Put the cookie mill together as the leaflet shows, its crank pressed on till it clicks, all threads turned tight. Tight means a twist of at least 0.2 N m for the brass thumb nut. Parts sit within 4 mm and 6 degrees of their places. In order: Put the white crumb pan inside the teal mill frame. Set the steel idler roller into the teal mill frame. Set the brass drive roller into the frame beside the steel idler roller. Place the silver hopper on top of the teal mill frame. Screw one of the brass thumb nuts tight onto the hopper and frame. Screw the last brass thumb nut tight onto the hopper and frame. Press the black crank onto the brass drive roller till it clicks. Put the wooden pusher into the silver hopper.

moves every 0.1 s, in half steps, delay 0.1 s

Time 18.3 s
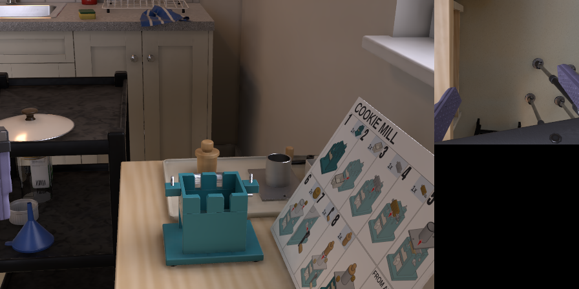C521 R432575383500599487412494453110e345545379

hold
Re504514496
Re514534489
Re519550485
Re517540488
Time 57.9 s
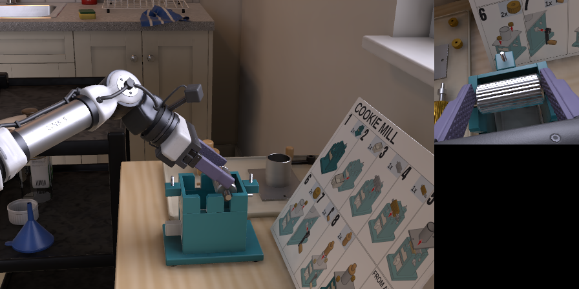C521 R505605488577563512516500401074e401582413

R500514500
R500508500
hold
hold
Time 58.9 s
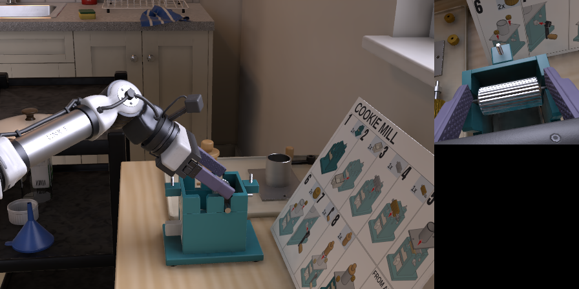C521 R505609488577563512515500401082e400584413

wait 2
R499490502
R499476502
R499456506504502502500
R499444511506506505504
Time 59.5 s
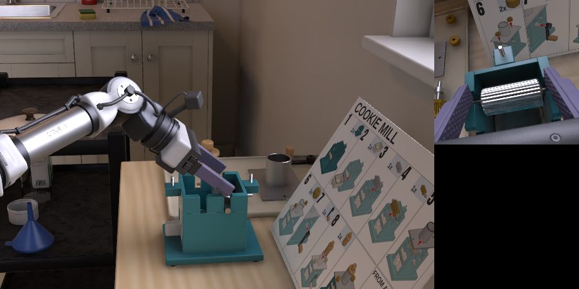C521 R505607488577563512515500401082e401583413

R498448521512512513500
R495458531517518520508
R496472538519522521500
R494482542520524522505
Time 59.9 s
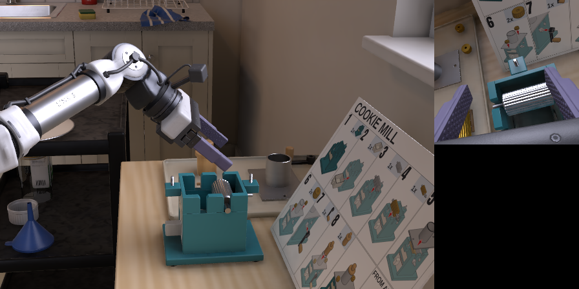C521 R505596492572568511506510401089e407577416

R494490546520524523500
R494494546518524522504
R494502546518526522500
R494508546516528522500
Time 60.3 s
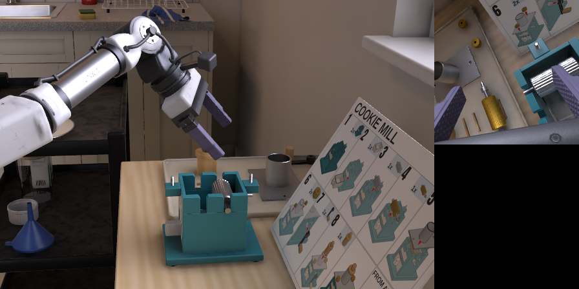C521 R503593502562578510486523404098e417574425

R494512546516528522500
R493516546513528522500
R494520544513528522500
R494524544513530522500
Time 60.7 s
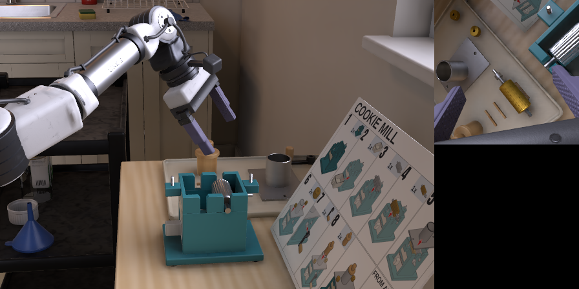C521 R502596512550586507462530413098e425574435

R493528541512530522500e527506545
R494532539510530521500e522506540
R494534533508532520500e521510542
R494538530508532520500e517514538
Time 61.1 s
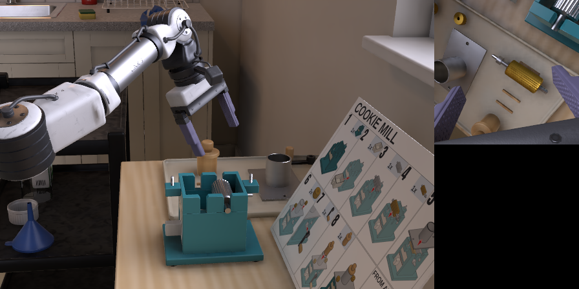C521 R501601521537593506439529427098e432575445

R495540529508532520500
R494542526505532521500
R493544523505532521500
R493546519503532520500
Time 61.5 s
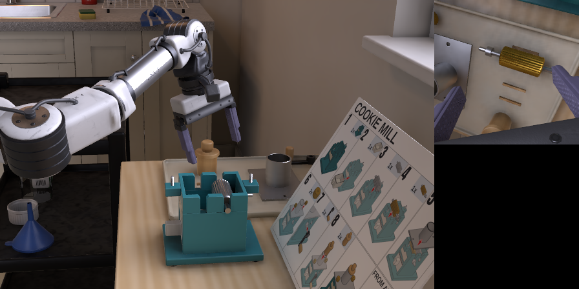C521 R499610527524597503419522446098e435579453

R495548513502532519500
R495546511502532519500
R494546508500532518500
R496542504501530516500
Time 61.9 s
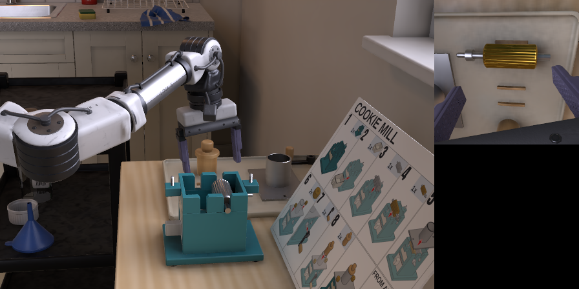C521 R498620530510600501406510468098e437583460

R496532503500522513500
R497522501498514508500
R499510502498508504500
hold
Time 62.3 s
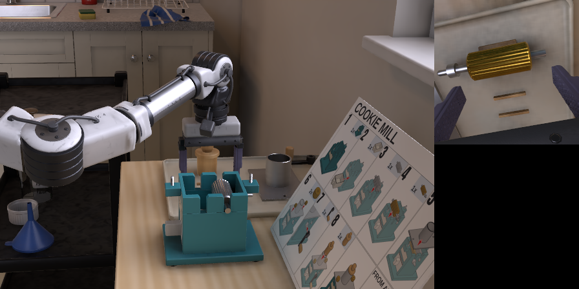C521 R497627531500600500401500484098e437587465

hold
hold
R504510500
R506522501501500498500e499502497
R505526503
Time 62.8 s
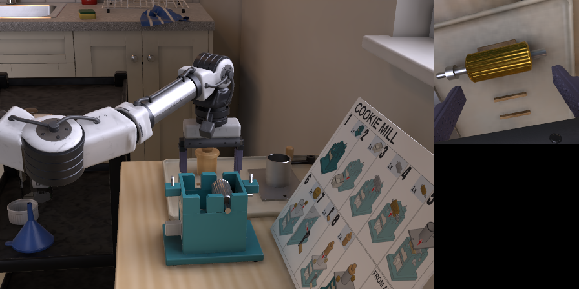C521 R498628531500600500401500486098e437587465

R504518500
R502512501
hold
R500500500
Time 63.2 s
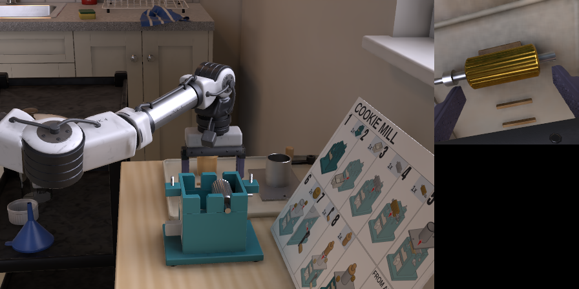C521 R498632531500600500401500486098e437588465

R500498500502498501460
R500500500502500501460
R500502500500500500460
R500500500500500500460
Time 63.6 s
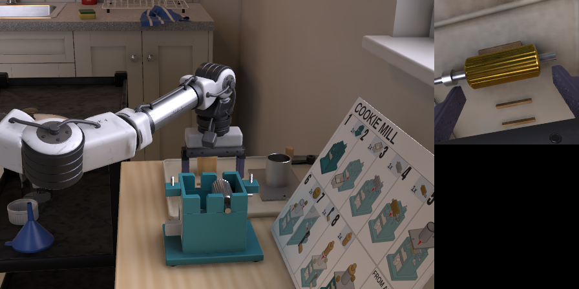C521 R498632531500600501401500486093e437588465

R500500500500500500460
R500498500500500500490
R500498500500500500490
R500498500500500500490
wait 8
R500488500
R500478500
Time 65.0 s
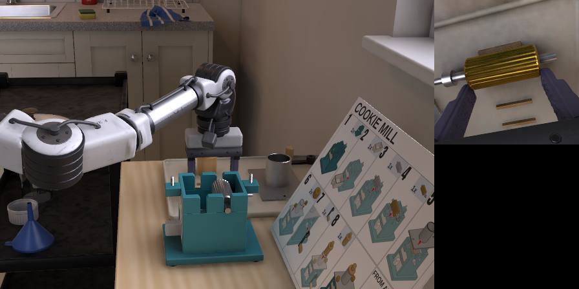C521 R499633531500600501401500486074e437588465

R499462497499504497500
R501446494501510494500
R501438489503520490500
R501442485503528486500
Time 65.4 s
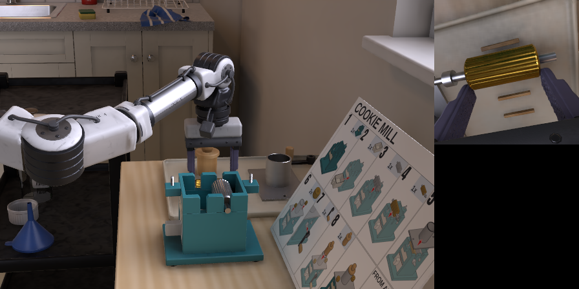C521 R499626531502600501401502489074e437586464

R502450483504530484500
R501456480506532483500e490492466
R501458476508534484500e488494462
R500458473508532484500
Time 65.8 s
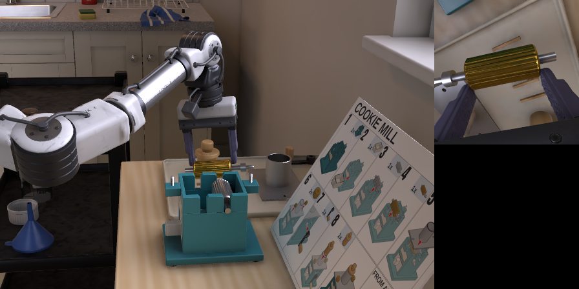C521 R499615527514599503402514511074e436584458

R498462472508532484500
R497464470510532485500
R497466465513532484500
R497468465513532484500
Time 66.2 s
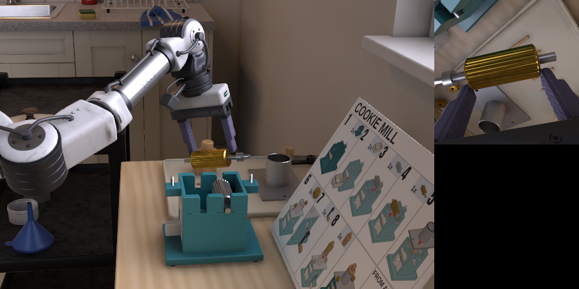C521 R499607521527596504410524536074e433585450

R497470462513532484500
R497472462514530485500
R496476460516530486500e473516464
R496476460516530486500e474514467
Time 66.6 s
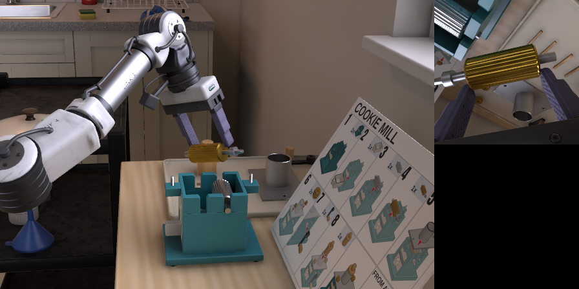C521 R498601513540591506424529559074e428588443

R497478458517530484500
R497482458519528485500
R496484455521528486500
R496486455521528486500
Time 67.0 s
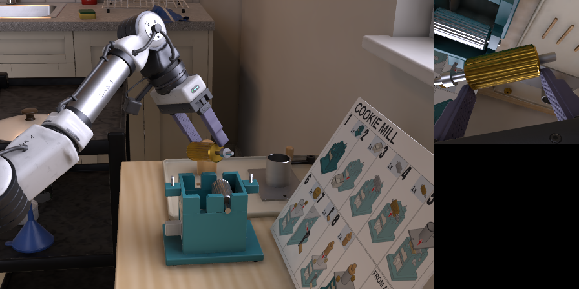C521 R497597504552585508443527577074e421593436

R495490457521528486500
R495494457522526484500
R495500457523526485500
R495508457523524485500e451550486
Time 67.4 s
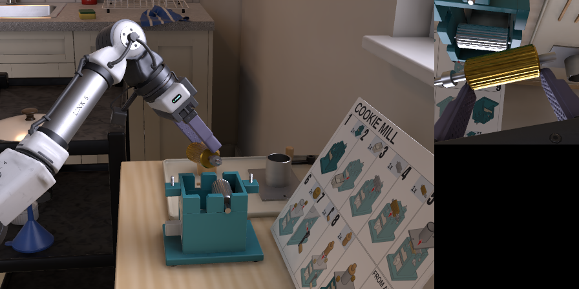C521 R496595495562577510463518591074e413602431

R495516466522522487500e452552494
R497520474522520488500e456554502
R499518484518516491500e467544508
R500514491513512493500e477530506
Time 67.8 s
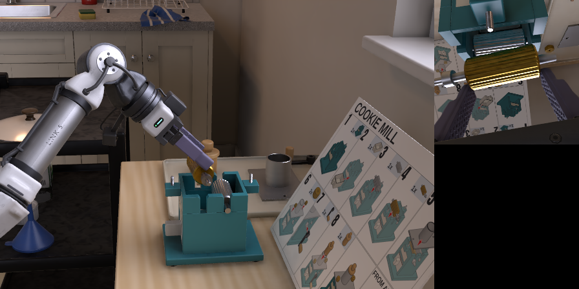C521 R496598487571569511480505598074e403614430

hold
hold
hold
R499504502
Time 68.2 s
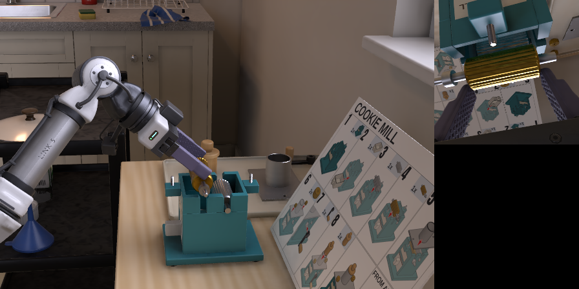C521 R496600486574566511486500599074e400618431

R499510502499500502500
R501518503
R501522503
R500522500
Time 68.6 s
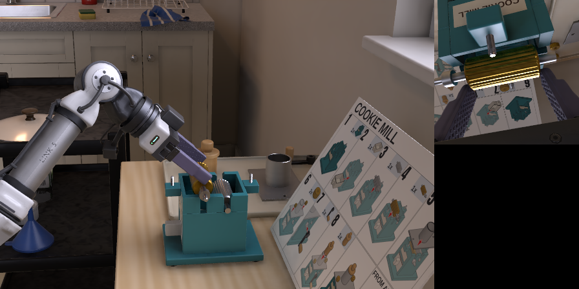C521 R496603487573567511486500599074e399619432

R498520499
R500518500
R500516500
R500512500
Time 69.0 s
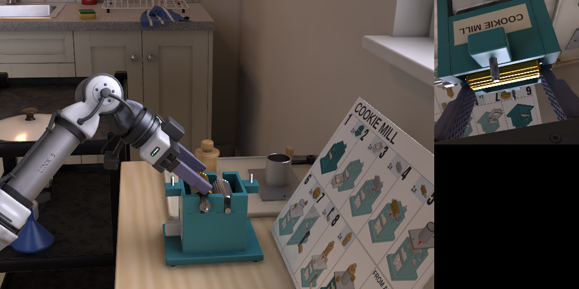C521 R496608487573567511486500599074e397622433

R498508499
hold
hold
hold
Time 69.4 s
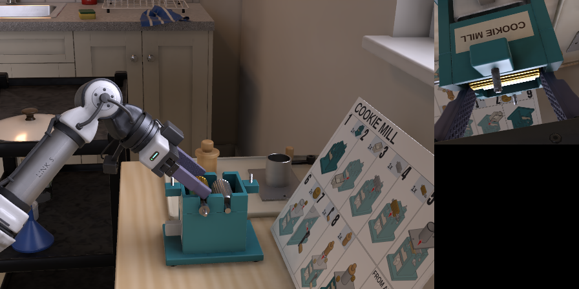C521 R496609486574567510486500599074e396624433

R502502501501500503510
R502502501502500501508
hold
R502502501500500500500
hold
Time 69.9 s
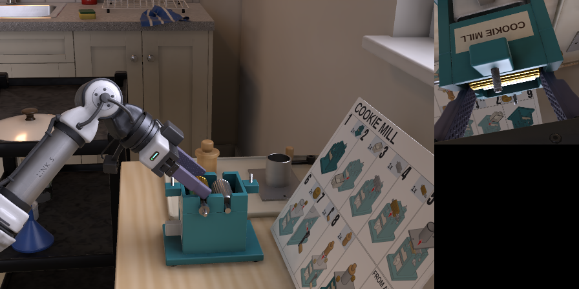C521 R496609486574567511486500599074e396624434

hold
hold
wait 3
R502492501
R502478501
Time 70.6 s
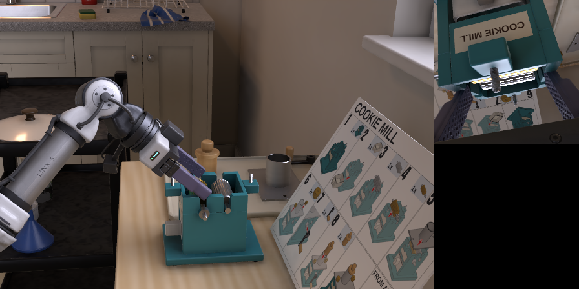C521 R496609487573567510486500599082e396624434

R504462506497496501500e526468488
R507452513494492499500e534456486
R511456519486484497500
R512464524479478496500
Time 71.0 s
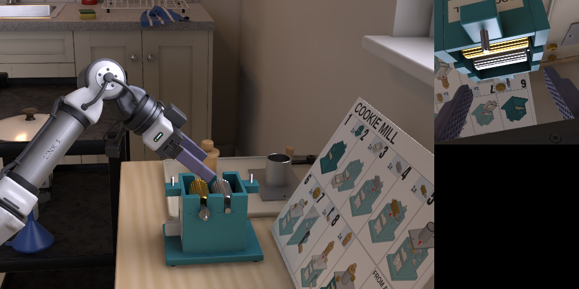C521 R497601488573567511482504598082e401617432

R513474527477476497500
R513484527475474496500
R515490528473472495500
R515490528473472495500
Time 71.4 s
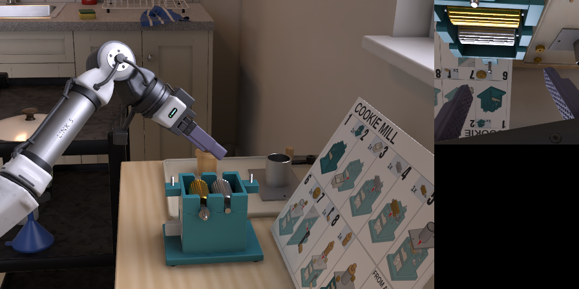C521 R500596494573568513464522591082e407609430

R514492530475472496500
R514494530475472496500
R515496528474474494500e519466498
R514498530474474494500e517466497
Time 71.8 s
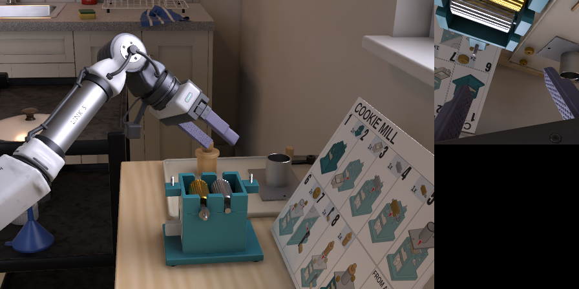C521 R503594500572568514448539575082e412602430

R514500530475472496500
R517500529475472496500
R517500529476472495500
R514500530476472495500
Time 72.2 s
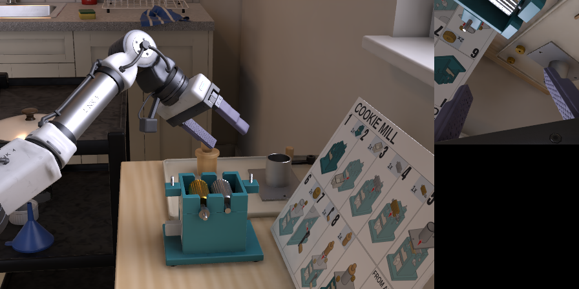C521 R507594507571569516436554554082e416595431

R514500530474474494500
R517502529474474494497
R515504528476472495497
R515504528476472495500
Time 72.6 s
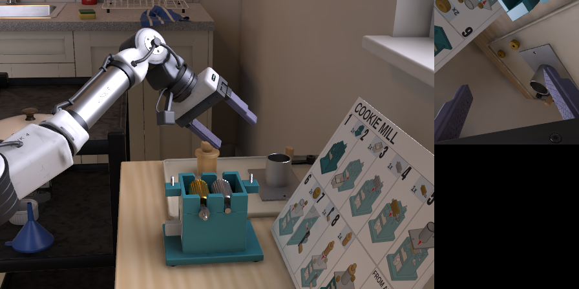C521 R510595513571569517430565529082e420589433

R514502530475472492500
R516504530475472492500e517466511
R514506530476474495500e516472513
R515506528476474495500e517472515
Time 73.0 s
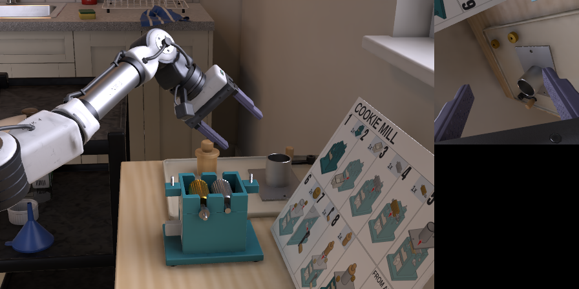C521 R513596519570569519430571501079e424583435

R515506528474472494500e515474514
R515506528475472492500
R515506528477472493500
R515508528477472493500
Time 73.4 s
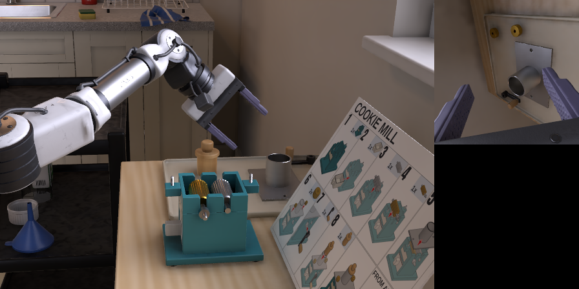C521 R517597525570569520436572474079e427578438

R515510528475472492500
R515510528475472492500
R515510528477472493500
R515510528477474493500
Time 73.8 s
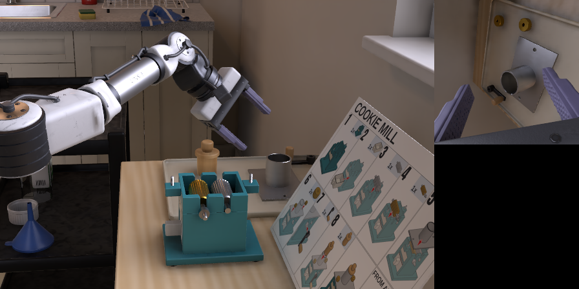C521 R520599532569569522448568448079e430574442

R515512528475474492500
R515512528475472492500
R513512527477472493500
R514512525477472493500
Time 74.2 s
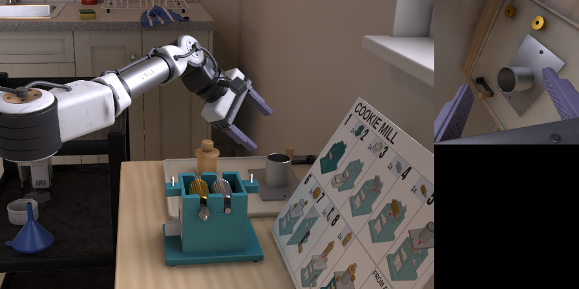C521 R523602538568570523465559427079e433570447

R514514525475472492500
R514514525476472490500e510482521
R514516525478472491500
R515516523477472493500
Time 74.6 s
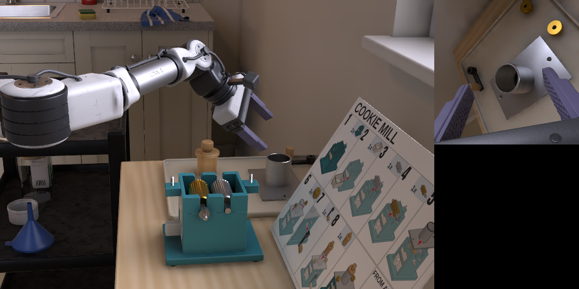C521 R526605543567570525485546412079e436567452

R513518522475472492500
R513520522476472490500
R513522522478472491500
R512522520478474491500
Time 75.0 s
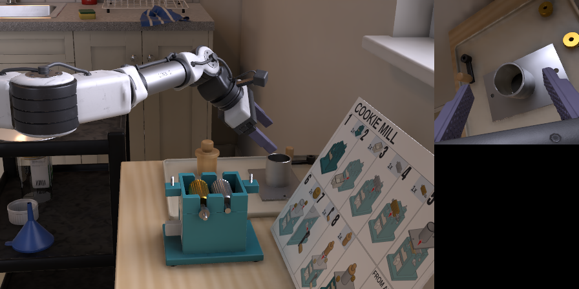C521 R530609548566570526507529405079e438566458

R511524519476472490500
R510526516476472490500
R510526512478474491500e504494515
R506524510482476491500
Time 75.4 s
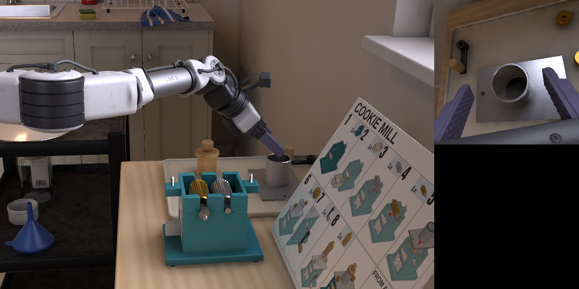C521 R532614552565571528528511405079e439565462

R504520504486482493500
R503516504490488497500
R502506501495494497500
R500500500498498499500
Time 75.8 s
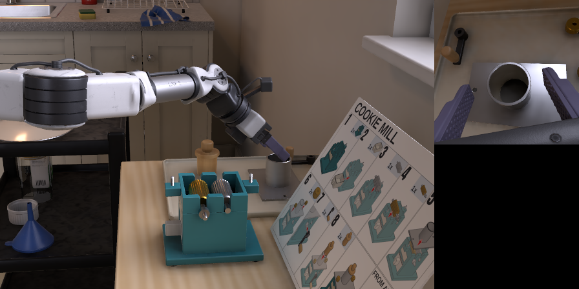C521 R533618553565571529540500408079e440565464

hold
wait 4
R500502500
hold
hold
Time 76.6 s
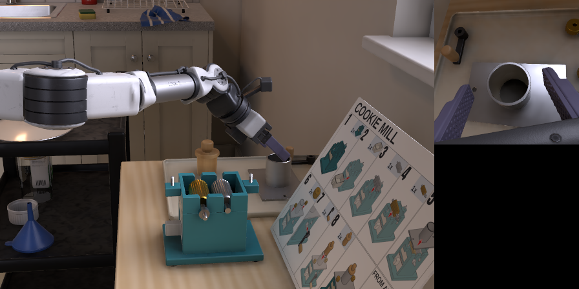C521 R533618553565571529540500409079e440565464

hold
R504508502
R507518504
R509530505
R512534504
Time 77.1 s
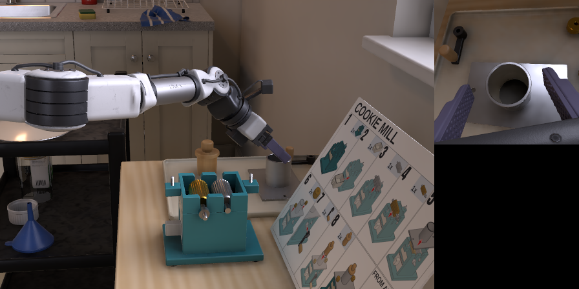C521 R534620553565571529540500409079e440566465

R507528504
R504518502
hold
R500502500
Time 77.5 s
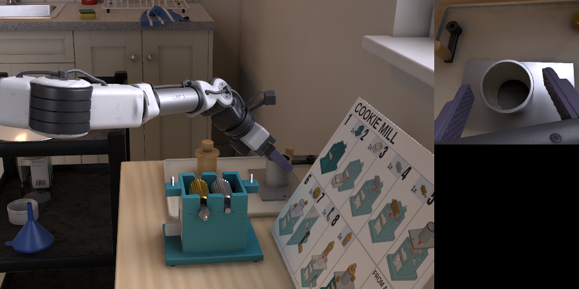C521 R535626554565571529540500409079e441570467

hold
hold
R504506502
R505514503
R507522504
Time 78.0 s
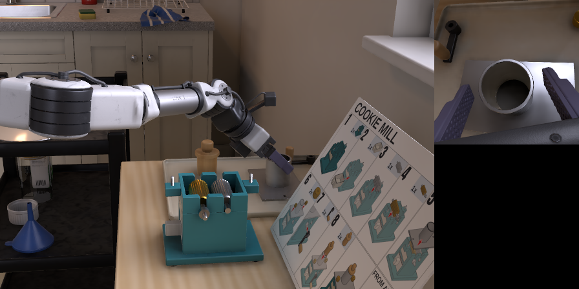C521 R536626554565571529540500409079e441570468

R508524502500502500500
R504520502
R501512503
R502504501
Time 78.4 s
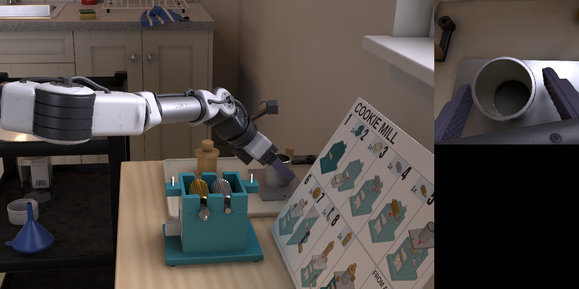C521 R537631555565571528540500408079e441573470

hold
R500500500
R500500500502500501460
R500500500500500500460
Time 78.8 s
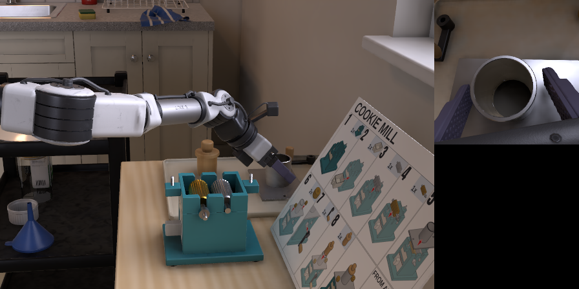C521 R537632555565571528540500408079e441574470

R500500500500500500460
R500500500500500500460
R500500500500500500460
R500500500500500500490
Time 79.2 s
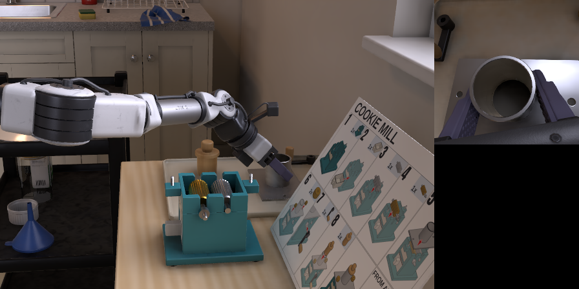C521 R537632555565571528540500408055e441574470

R500500500500500500490
R500500500500500500490
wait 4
R500492500
R498482499
R497462496500504500500e502470496
R496446496500512500500
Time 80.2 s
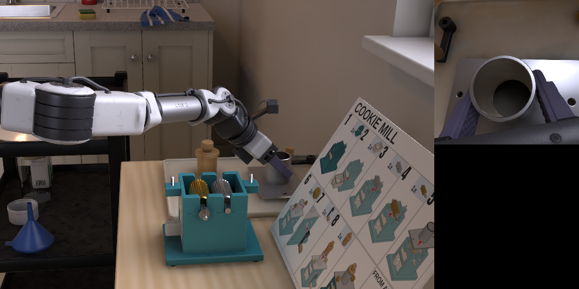C521 R537629555565571528539500408055e441573470

R491436491500520500500
R486436488500528500500
R482438482500534500500
R476444481500536500500
